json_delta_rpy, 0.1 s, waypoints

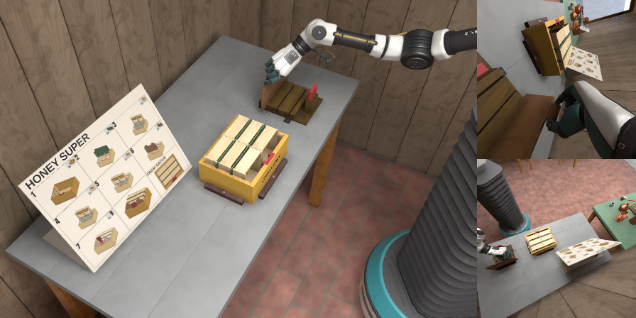R 635 -502 133, 50 -36 -79, 59 81 1, 20, tips 16 22 124, 15 70 125, 7 44 66, -10 41 58, -21 40 53. Base. Camera 898 726 1163, -8 -65 -76, -99 12 0

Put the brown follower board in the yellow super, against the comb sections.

{"arm": {"position": {"x": 0.2, "y": 0.3, "z": 35.2}, "rotation": {"roll": 0.0, "pitch": 0.5, "yaw": -0.5}, "grip": 0.06, "thumb": {"thumb_x": 0.4, "thumb_y": 23.8, "thumb_z": -5.9}, "index": {"index_x": 3.2, "index_y": -21.9, "index_z": -6.1}, "middle": {"middle_x": 0.0, "middle_y": 1.0, "middle_z": -2.7}, "ring": {"ring_x": -0.1, "ring_y": 0.3, "ring_z": -0.6}, "little": {"little_x": 0.0, "little_y": 0.8, "little_z": -1.3}}, "base": {"forward": -0.4, "left": -0.5, "turn_left": 0.0}}
